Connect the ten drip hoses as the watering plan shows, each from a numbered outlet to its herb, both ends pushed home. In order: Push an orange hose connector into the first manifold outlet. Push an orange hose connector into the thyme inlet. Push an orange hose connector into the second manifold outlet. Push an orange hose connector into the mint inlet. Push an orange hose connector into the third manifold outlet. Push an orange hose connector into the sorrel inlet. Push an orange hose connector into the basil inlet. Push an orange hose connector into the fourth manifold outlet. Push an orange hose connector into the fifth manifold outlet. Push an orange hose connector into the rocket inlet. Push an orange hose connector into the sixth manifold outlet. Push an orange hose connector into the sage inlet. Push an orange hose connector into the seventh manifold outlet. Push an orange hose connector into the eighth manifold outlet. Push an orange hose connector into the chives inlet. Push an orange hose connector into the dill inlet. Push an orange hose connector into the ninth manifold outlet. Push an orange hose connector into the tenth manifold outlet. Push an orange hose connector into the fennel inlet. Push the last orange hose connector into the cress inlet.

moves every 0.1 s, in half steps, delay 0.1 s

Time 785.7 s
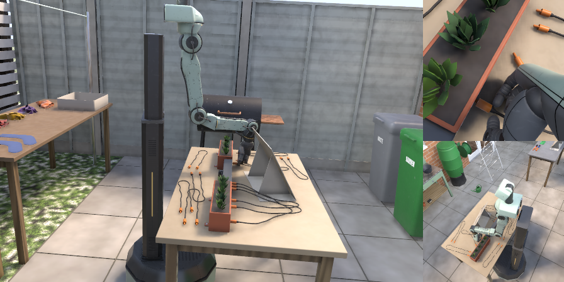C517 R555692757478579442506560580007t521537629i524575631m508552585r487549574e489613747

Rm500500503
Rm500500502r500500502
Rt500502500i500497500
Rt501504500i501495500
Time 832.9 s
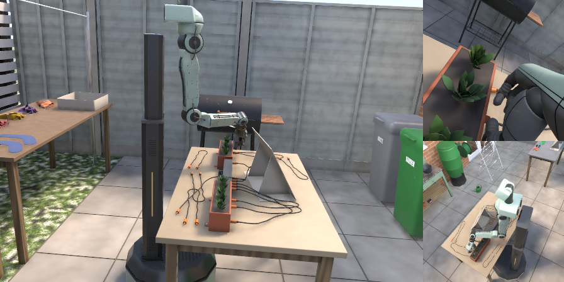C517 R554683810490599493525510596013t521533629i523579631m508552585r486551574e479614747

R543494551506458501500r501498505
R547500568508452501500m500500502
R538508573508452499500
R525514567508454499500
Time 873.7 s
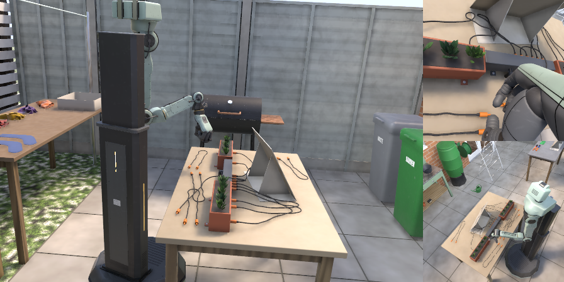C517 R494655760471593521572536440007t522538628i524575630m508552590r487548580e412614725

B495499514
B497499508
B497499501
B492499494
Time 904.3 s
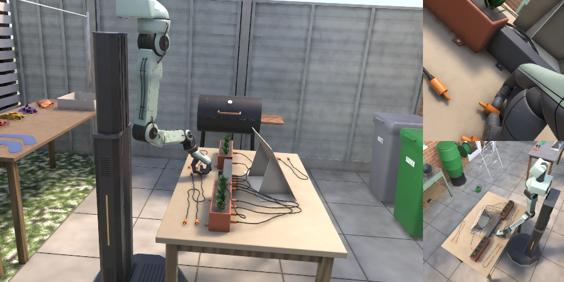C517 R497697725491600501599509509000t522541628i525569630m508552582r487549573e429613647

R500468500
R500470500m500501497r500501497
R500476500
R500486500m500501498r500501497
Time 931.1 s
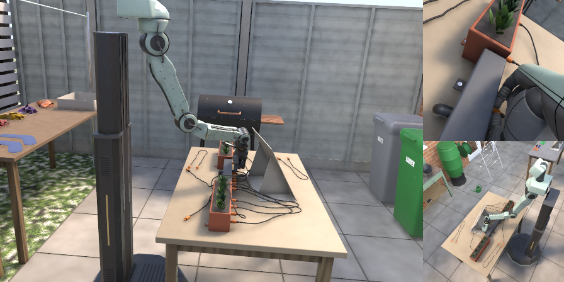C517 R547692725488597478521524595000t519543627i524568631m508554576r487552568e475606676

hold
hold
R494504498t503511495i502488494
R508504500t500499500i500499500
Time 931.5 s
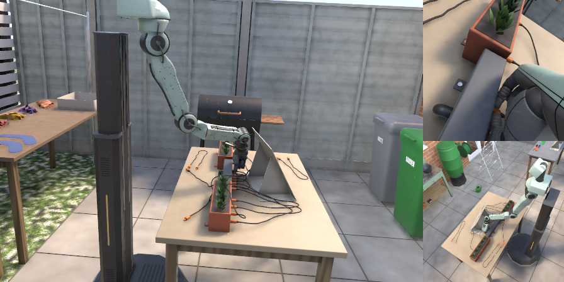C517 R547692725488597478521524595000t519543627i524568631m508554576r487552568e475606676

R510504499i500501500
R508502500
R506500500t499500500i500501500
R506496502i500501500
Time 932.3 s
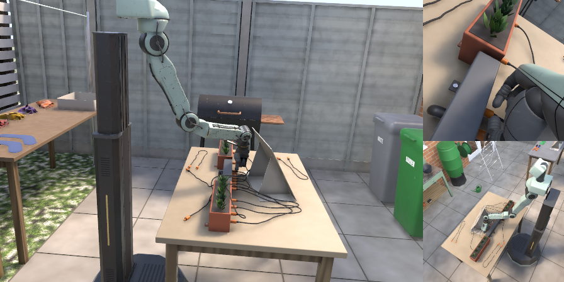C517 R549688726488597478521524595009t519537628i524575631m508553579r487550570e477605676

R503434516i500499500m499500507r500499506
R493430514498498500500m499500505r500500504
R474448497492486504500t501501500r500500503
R457468476482472509500
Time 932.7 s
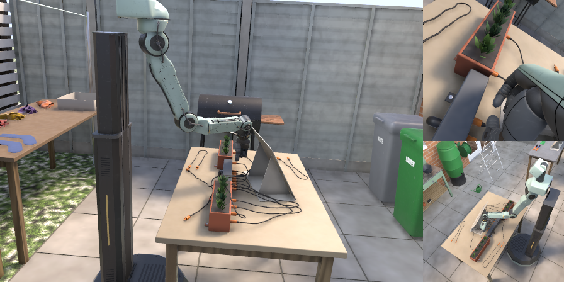C517 R548674728489597477519525595008t521537629i524575631m508552588r487548578e476605677

R446480463473464511500
R442486459467458512500
R444486461462456510500
R452488466462458506500
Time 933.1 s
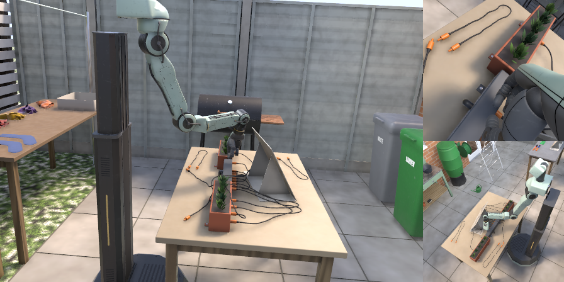C517 R536670719492589455490545589007t522538629i524575631m508552589r487548580e473606678

R462494472466464504500
R473502477472470501500
R485510485480478499500
R492514492486486499500
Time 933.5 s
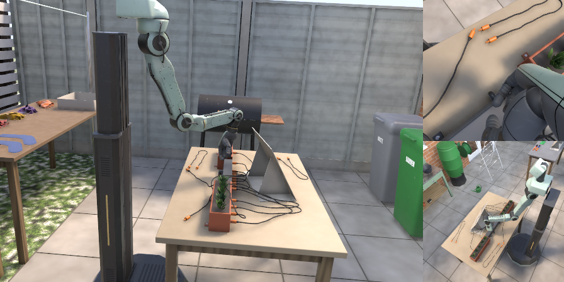C517 R530668713506576436469563571007t522538629i524575631m508552589r487548580e470606681

R496510496492494500500
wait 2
R500500500
R498500500t500497500i500502500
R488496507506510502500i500503500
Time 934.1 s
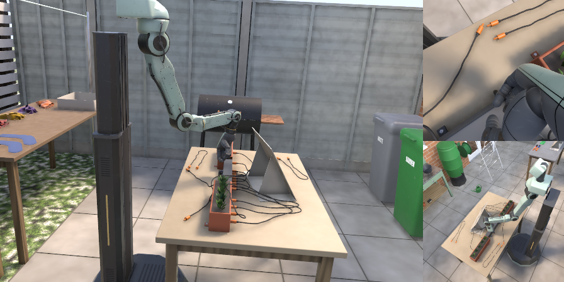C517 R529670712508573432466566567007t522538629i524575631m508552589r487548580e469606683

R477496513510522501500
R455502520514534503500
R435512529518542503500
R424516536522550501500
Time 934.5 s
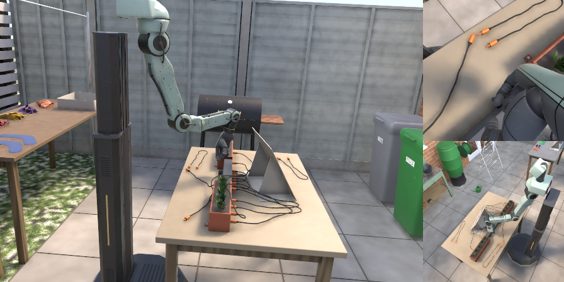C517 R523670715497578437476561576011t522535629i524578631m507552589r487548580e466608680

R416520538524554499500
R418522536526556495500
R422522534526558493500
R425522528526558491500
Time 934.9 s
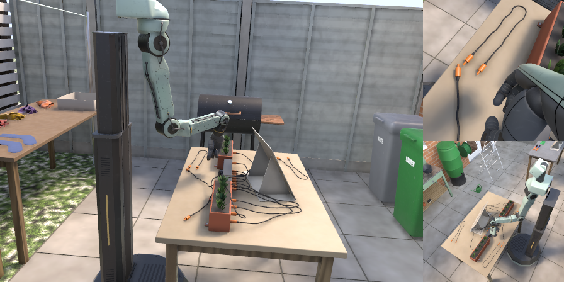C517 R505674725477587457510546588011t522535629i524578631m507552589r487548580e451613670

R431524524523558487500
R441524517521554485500
R450522511517550485500
R460520506515546485500
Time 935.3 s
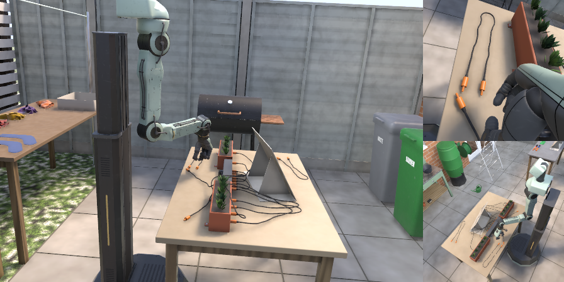C517 R490679731473595483551529581011t522535629i524578631m507552589r487548580e432614655

R470520502513540485500
R476520499511536485500
R480520497509534485500
R486520493507532486500
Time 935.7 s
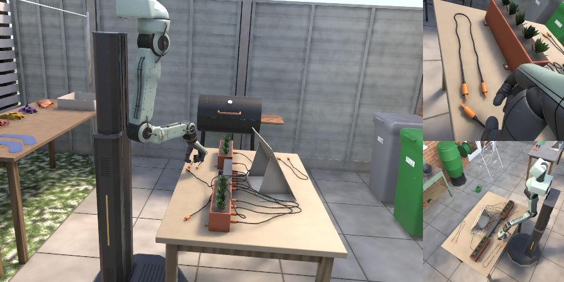C517 R483684733481598500577515562011t522535629i524578631m507552589r487548580e424611641

R490518493507530488500
R494514494505526488500
R496512496503522490500
R498508498502516492500
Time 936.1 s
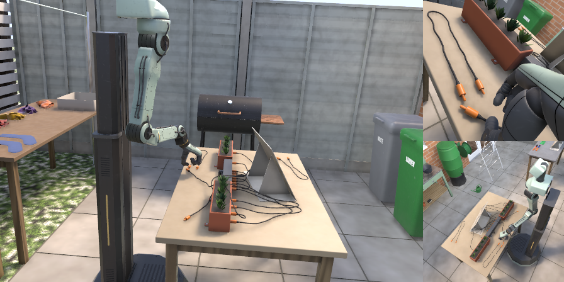C517 R481688732492599508590504544011t522535629i524578631m507552589r487548580e425610634

R500506500502510496500
hold
R500500500
hold
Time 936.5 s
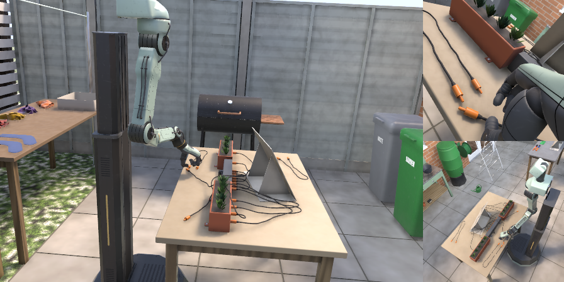C517 R481689732496599510593500536011t522535629i524578631m507552589r487548580e427610633

hold
R495512510500504500500
R489524521500508500500
R489528525500510500500
R489526525500508500500
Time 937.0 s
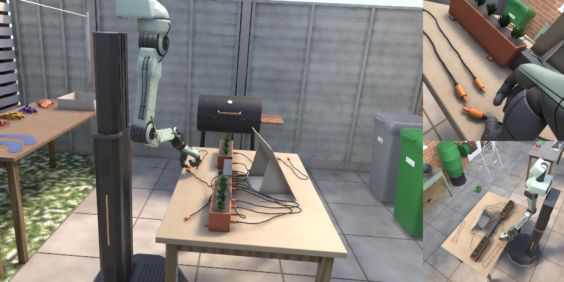C517 R480692734496599510594500533011t522535629i524578631m507552589r487548580e430611635

R493526516500504500500
R496524506
R498520502
R500514502500500500500
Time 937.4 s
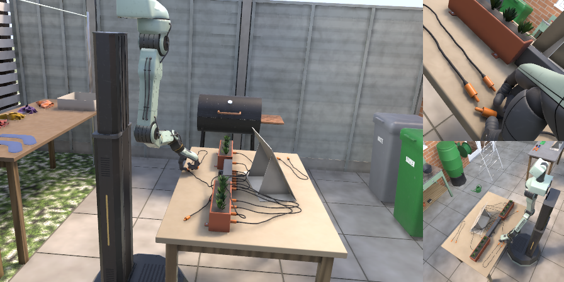C517 R478698737497599510596500529011t522535629i524578631m507552589r487548580e432612640

hold
hold
hold
Rt500503500i500497500
Rt500505500i500495500
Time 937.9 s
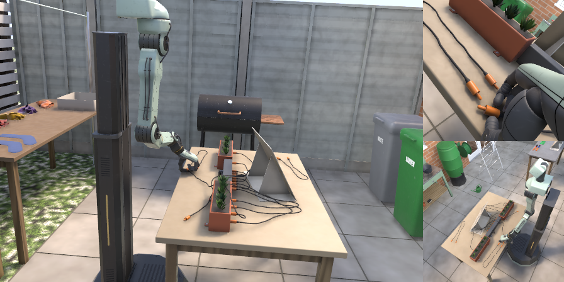C517 R478699738497599510596500529011t522535629i524578630m507552589r487548580e433612641

hold
Ri500495500
Ri500495500
Rt500501500i501495500
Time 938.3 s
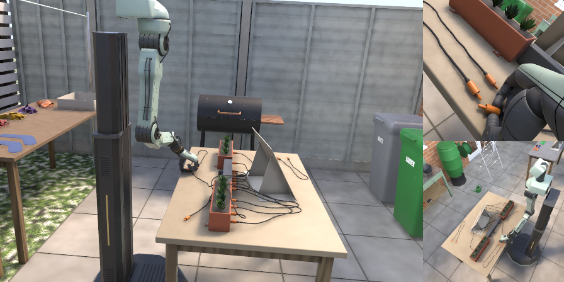C517 R478699738497599510596500529004t522540629i524573631m507552589r487548580e433612641

Rt500501500i500499500
Rt500500499i500498499r500500499
Rt501503497i501495497m501500497r500500497
Rt501506496i501492496m501500496r500500496
R500498500
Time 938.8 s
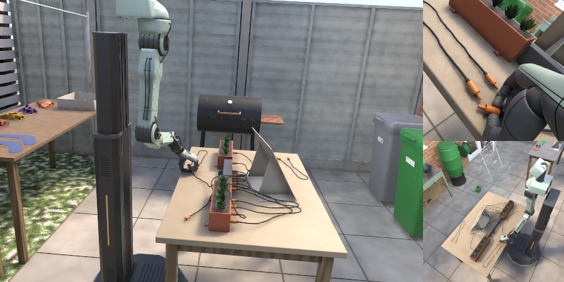C517 R478699738497599510596500529003t522539628i524570630m508552589r487548579e433612641

R500494500t501508497i502493497m500500496r500500497
R500488500i501493497m500500496r500500497
R500482500m500500496r500500497
R500476500t501508497m500500496r500501497
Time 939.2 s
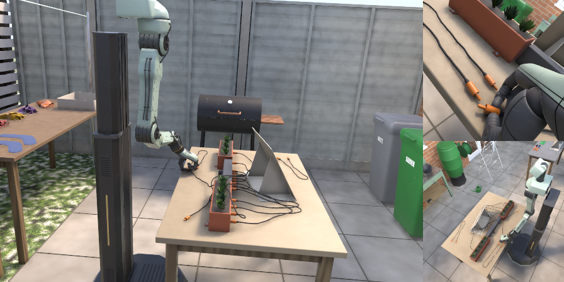C517 R478698738497599510596500529001t523540627i525569630m508552583r487548574e432612640

R500468500m500500496r500501497
R500468500
R500474500i501492497m500501497r500501497
R500484500
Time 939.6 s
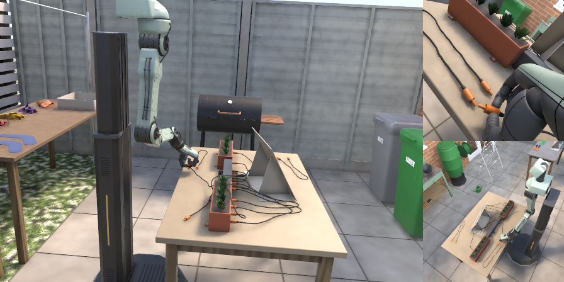C517 R478692738497599510596500529001t523541628i524569630m508552578r487549571e432612638

R500492500
Rm500501499r500502499
hold
hold
R522492497
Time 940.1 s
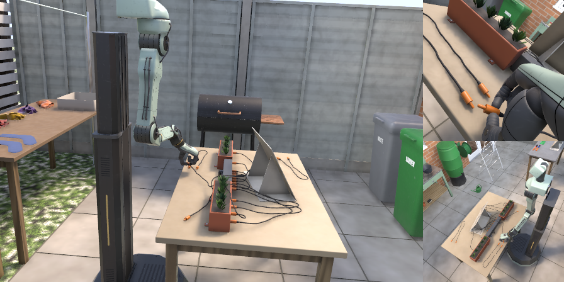C517 R478689738497599510596500529002t523541628i524569630m508554576r487552568e432611638

R546482494498498500500
R566474491498496500500
R579468488500496498500
R585468482500494498500
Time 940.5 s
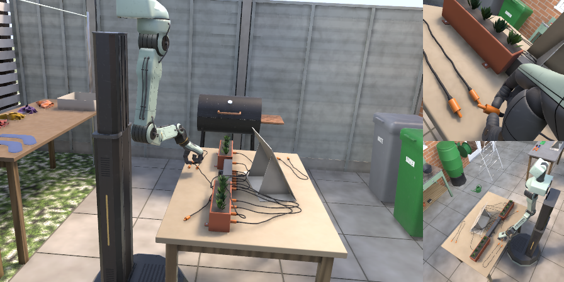C517 R487686736496600509595501531002t523541628i524569630m508554576r487552568e429612640

R585466476498492498500
R581468470498490498500
R570472462500488498500
R564474455500486498500
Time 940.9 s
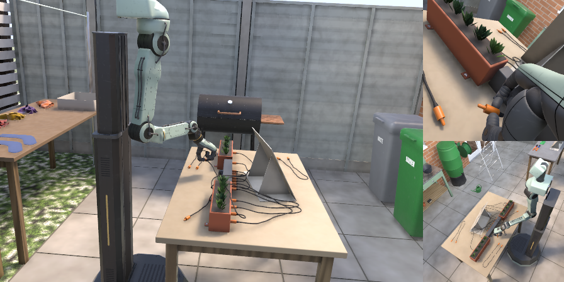C517 R506679731496600508593501537002t523541628i524569630m508554576r487552568e425612646

R560474451500484498500
R557478447500482498500
R555480447500480500500
R555480443500480500500
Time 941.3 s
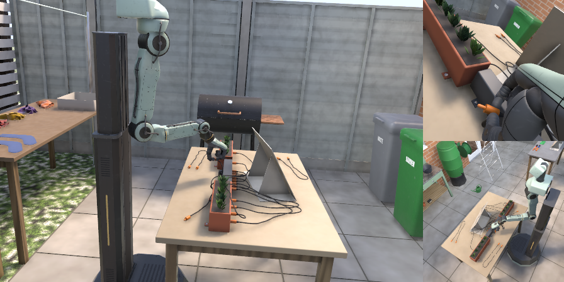C517 R519673720495599509588500548002t523541628i524569630m508554576r487552568e424613652

R555480437498480498500
R554482431498478498500
R552486423498474500500
R550492413496472498500
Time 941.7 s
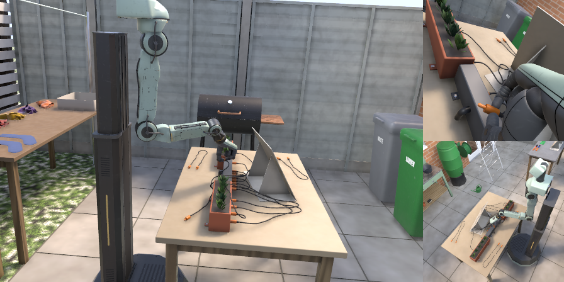C517 R531669706494600508579499562002t523541628i524569630m508554576r487552568e430614658

R551494403496470498500
R551494397496468498500
R550494391496468498500
R548498389496468498500
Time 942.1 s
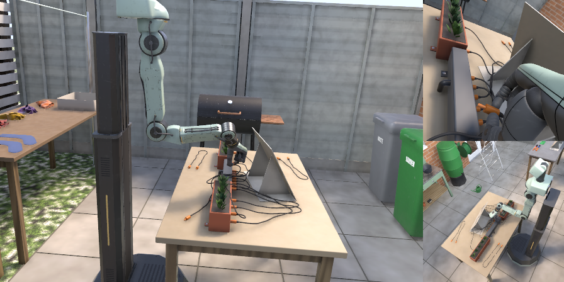C517 R542667685495600506562499578002t523541628i524569630m508554576r487552568e445614660

R546504389494468500500
R544508390494468502500
R539518400494472504500
R534530414494476504500
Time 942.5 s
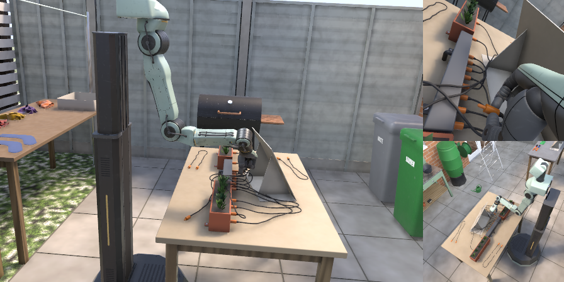C517 R552668660495600502541500591002t523541628i524569630m508554576r487552568e465610652

R526542431494480504500
R516558459496486504500
R507572488496492504500
R496574500496496502500
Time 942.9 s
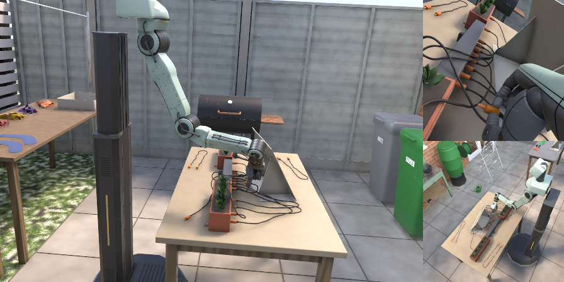C517 R558677645491600500527503596002t523541628i524569630m508554576r487552568e481603644

R476564509496498500500
R461550514498498500500
R457528512
R466508508
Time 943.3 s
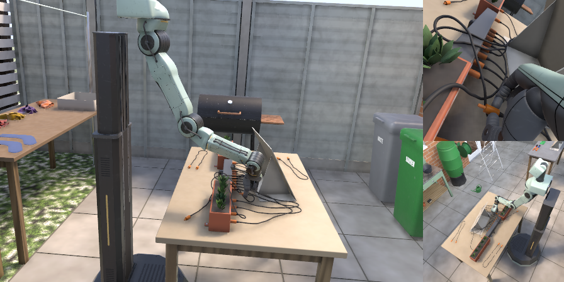C517 R553692646489599498524505597002t523541628i524569630m508554576r487552568e482602644

R482502503t501509497i502491496
hold
hold
R500500500
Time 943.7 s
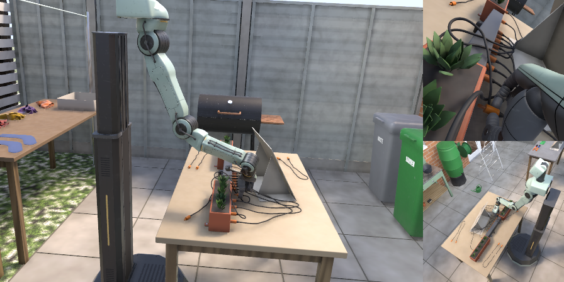C517 R549693647490599498524505597002t523541628i525568631m508554576r487552568e477605646

R496500500
R488500501500498500500
R482498501
R482498501
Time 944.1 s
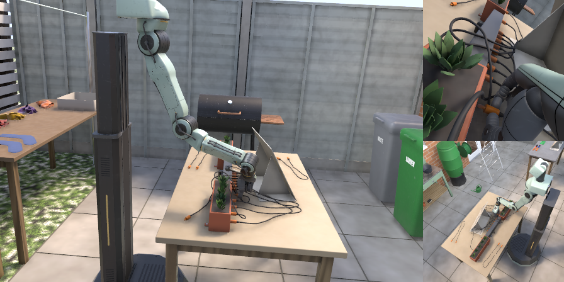C517 R548693647489599498524505597002t523541628i525568631m508554576r487552568e476605646

R486500503
R490500501
R492500500
hold
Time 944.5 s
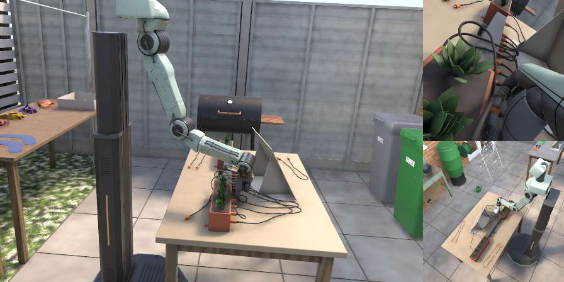C517 R545693648489599497523505597002t523541628i525568631m508554576r487552568e473607647

hold
R494502500498502500500t501512495i502488494
R492500500498506500500t502519490i503482489m500500501r500499501
R490500501500508500500t503523487i504478485r500499500
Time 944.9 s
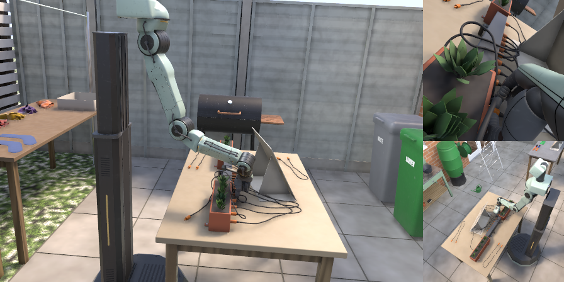C517 R544693647489599497524506597001t523541628i525569631m508554576r487552568e472607647

R488500501500510500500i504477485
R484502501500510500500t504523487m500500499r500500499
R482502501500508500500
R482502501500508498500
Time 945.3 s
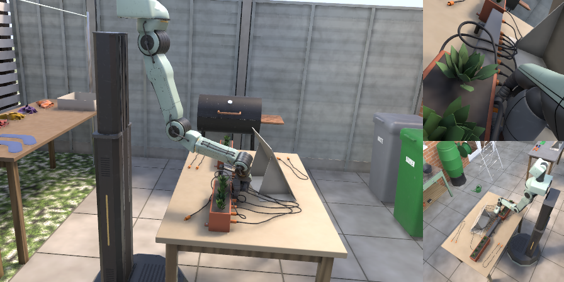C517 R543693647489599498531506595000t521542628i525568631m508554577r487551568e468609648

R480504501500508498500
R478504501
R476504501
R474504501502500502500
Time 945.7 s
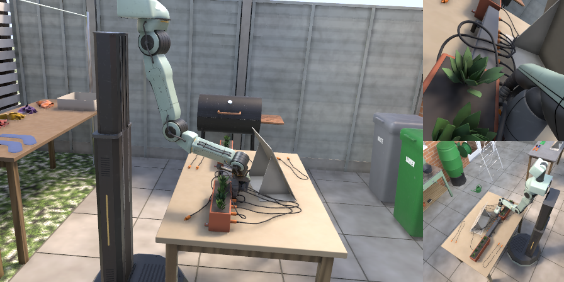C517 R542692647490600498536506593000t519543628i524568631m508554576r487551568e464610649

R478504501
R482504501
hold
hold
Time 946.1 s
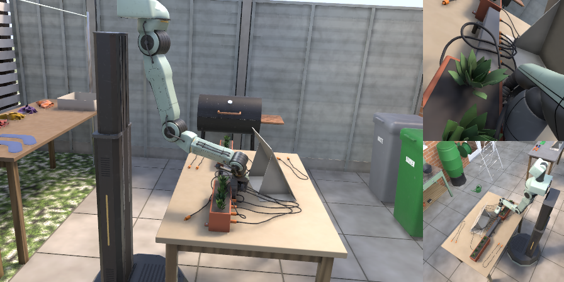C517 R540692647490599498537505593000t518543627i524568631m508554576r487551568e463610649

R496502502t507519490i505480488m500500501r500500501
R508500504t506509496i502491494m500499506r500499505
R508500502t504496501i500505499m500499510r500500508
R508500502t503492502i499510500m499501509r500498511
